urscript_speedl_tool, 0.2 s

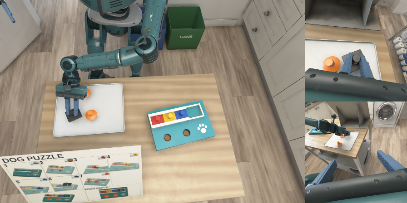R -582 634 595, 47 51 -72, -84 0 -55, 110. L -291 807 294, -8 70 -71, -99 -1 10, 20. Base. Camera 876, 6 91 40, 100 -7 0

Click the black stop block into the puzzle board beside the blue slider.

speedl(in_tool([0.000, 0.000, 0.000, 0.00, 0.00, 0.00]), a=5) # right
rq_move(0) # right
speedl(in_tool([0.094, -0.143, -0.127, -0.05, 0.00, 0.05]), a=5) # left
rq_move(255) # left
set_base([0.000, 0.000, 0.00])
